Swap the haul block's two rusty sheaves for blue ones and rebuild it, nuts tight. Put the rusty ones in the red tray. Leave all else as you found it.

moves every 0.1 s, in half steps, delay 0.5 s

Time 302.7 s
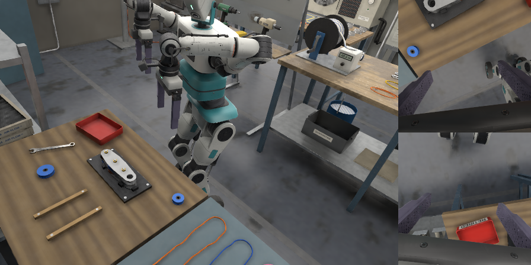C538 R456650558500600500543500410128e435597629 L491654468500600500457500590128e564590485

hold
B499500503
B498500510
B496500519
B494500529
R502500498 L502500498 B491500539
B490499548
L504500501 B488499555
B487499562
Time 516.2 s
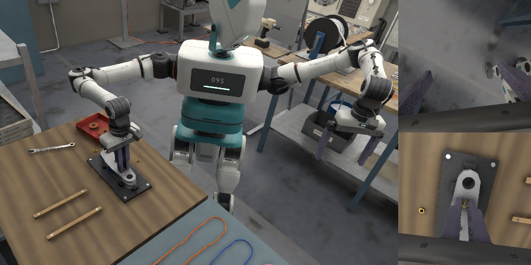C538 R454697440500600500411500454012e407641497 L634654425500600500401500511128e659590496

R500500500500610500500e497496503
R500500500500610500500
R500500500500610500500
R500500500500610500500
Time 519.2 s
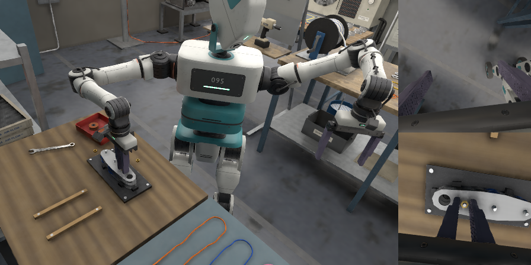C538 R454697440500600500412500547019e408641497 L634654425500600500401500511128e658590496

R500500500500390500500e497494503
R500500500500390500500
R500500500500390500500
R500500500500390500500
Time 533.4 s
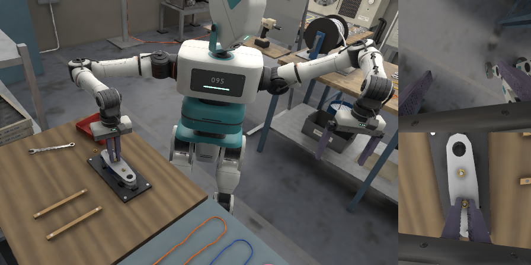C538 R444696450500600500404500471012e402639511 L634654425500600500401500511128e658590496

R500504500500612500500
R500504500500612500500
R500504500500610500500
R500504500500610500500
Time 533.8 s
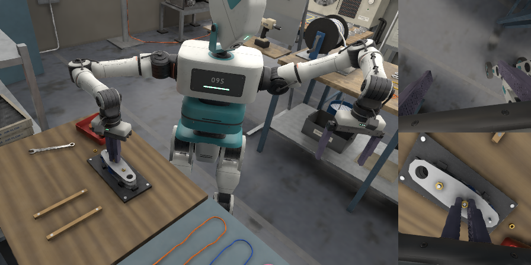C538 R444696450500600500414500551012e402639512 L634654425500600500401500511128e658590496

R500504500500612500500
R500504500500612500500
R500504500500604500510
R500504500500564500507
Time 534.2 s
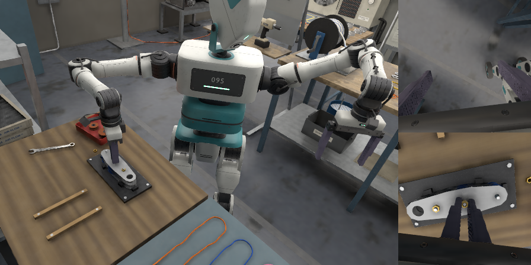C538 R444696450500600500490500600012e402639512 L634654425500600500401500511128e659590496

R500504500500524500500
hold
hold
hold
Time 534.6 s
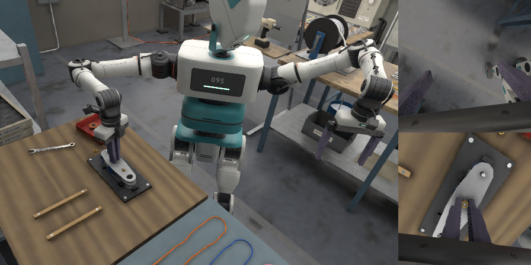C538 R444696450500600500557500582012e402639512 L634654425500600500401500511128e659590496

hold
hold
R500500500500474500500e497492503
R500500500500444500500
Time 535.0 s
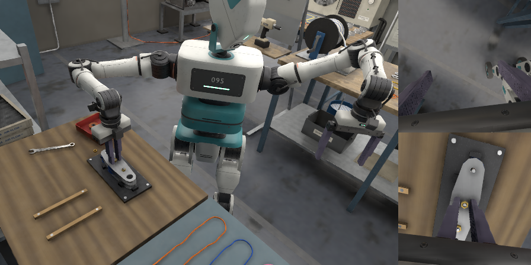C538 R444697450500600500566500575019e402639512 L634654425500600500401500511128e659590496

R500498500500418500500
R500500500500400500500
R500500500500392500500
R500500500500390500500
R500500500500390500500
R500500500498390500500
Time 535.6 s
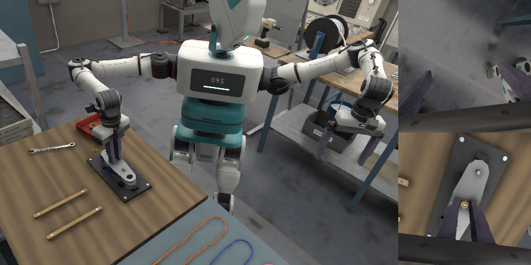C538 R444697450500600500542500591019e402639512 L634654425500600500401500511128e658590496

R500500500498390500500
R500500500500392502500e500496498
R500500500500390502500
R500500498500390500500
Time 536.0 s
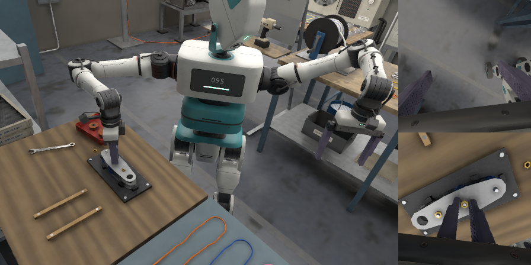C538 R444697450500600500463500593019e402639512 L634654425500600500401500511128e658590496

R500500500500390500500
R500500500500390500500
R500500500500390500500
R500500500500390500500
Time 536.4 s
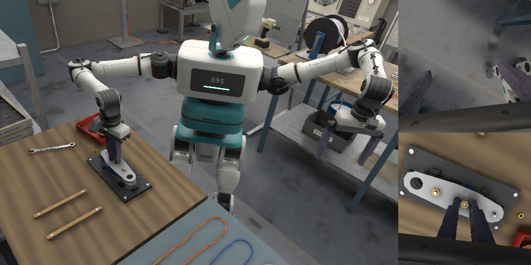C538 R444697450500600500406500535019e402639512 L634654425500600500401500511128e658590496

R500498500500390500500e500492498
R500498500500390500500
R498500500500390500500
R500502502500390500500
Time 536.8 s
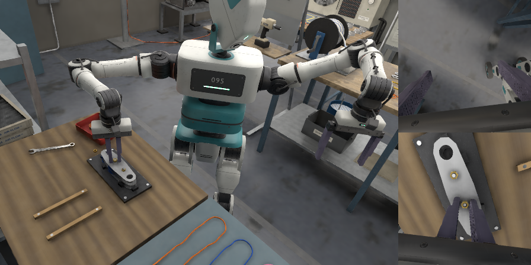C538 R444697450500600500416500445019e402639512 L634654425500600500401500511128e659590496

R500500500500392500500
R500498500500390502500
R500500500500390502500
R500500500500390500500
